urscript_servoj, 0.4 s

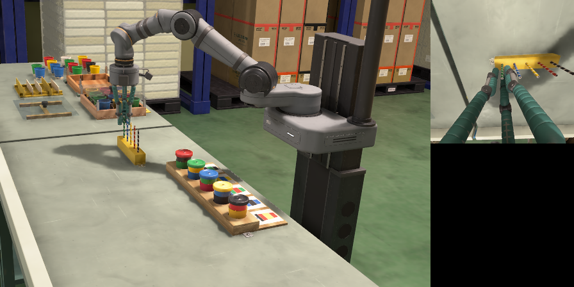R joints 7 40 52 62 -22 78 -108, 543 -364 101, 0 0 -100, -64 77 0, 17. Torso joints 786. Base. Camera 1111 1427 706, -44 -83 -34, -89 44 6
servoj([0.1146, 0.6988, 0.9156, 1.0778, -0.3836, 1.3564, -1.8919])
rq_move(221)
set_torso([0.786])
set_base([0.000, 0.000, 0.0000])

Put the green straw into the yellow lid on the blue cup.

servoj([0.1139, 0.6997, 0.9141, 1.0791, -0.3832, 1.3553, -1.8915])
rq_move(241)
